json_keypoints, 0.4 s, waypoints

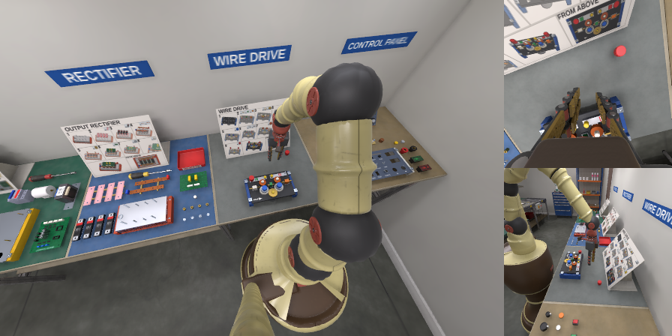R 527 -66 965, -1 1 -100, -29 -96 -1, 34. Base. Camera 42 176 1730, 50 -12 -86, -23 -97 0
{"arm": {"points": [528.3, -67.2, 1085.3, 535.4, -40.2, 965.5, 519.5, -91.8, 965.1]}, "base": [0.0, 0.0, 0.000]}

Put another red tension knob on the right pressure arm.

{"arm": {"points": [595.1, -180.9, 1037.8, 595.2, -153.0, 918.0, 594.5, -206.9, 917.6]}, "base": [0.1, -0.1, 0.000]}
